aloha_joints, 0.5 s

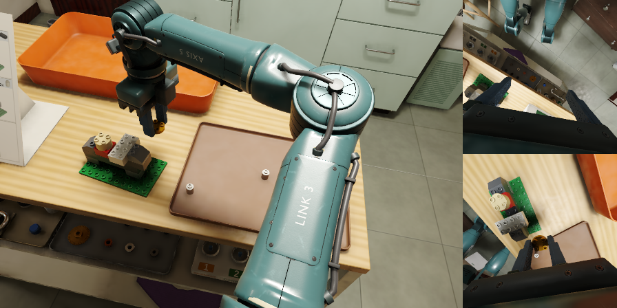R joints 110 33 -105 84 -73 89 -3, 518 -173 122, -1 0 -100, 77 -63 0, 30. L joints 121 39 -88 117 121 -98 81, 332 119 217, 0 0 -100, 0 100 0, 110. Torso joints 269. Base. Camera 57 -202 589, 61 -17 -78, -19 -98 7
[2.108, 0.680, -1.534, 2.044, 2.118, -1.705, 1.411, 1.00, 1.926, 0.583, -1.835, 1.465, -1.268, 1.546, -0.045, 0.28, 0.269, 0.000, 0.000, 0.000]

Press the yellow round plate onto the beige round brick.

[2.108, 0.679, -1.533, 2.043, 2.119, -1.705, 1.410, 1.00, 1.877, 0.299, -1.779, 1.269, -1.254, 1.552, -0.088, 0.00, 0.269, 0.000, 0.000, 0.000]
